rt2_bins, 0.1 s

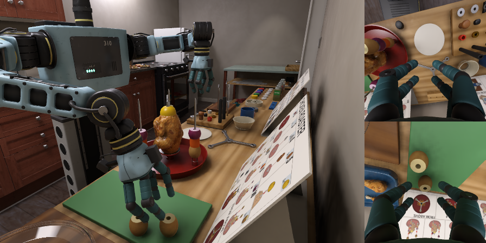R 595 -219 885, 35 14 -93, -39 92 0, 49, tips 18 -33 131, 19 33 131, -19 33 131, -19 -33 131. L 397 267 1021, 0 0 -100, 7 100 0, 27, tips 18 21 131, 19 -22 131, -19 -21 131, -19 21 131. Base. Camera 855 -477 1197, -57 75 -34, 80 60 -2

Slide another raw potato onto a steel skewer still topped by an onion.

0 129 128 116 128 128 128 141 128 128 128 128 128 128 128 128 128 128 128 128 128 128 128 128 128 128 195 128 128 128 128 128 128 128 128 128 128 128 128 128 128 128
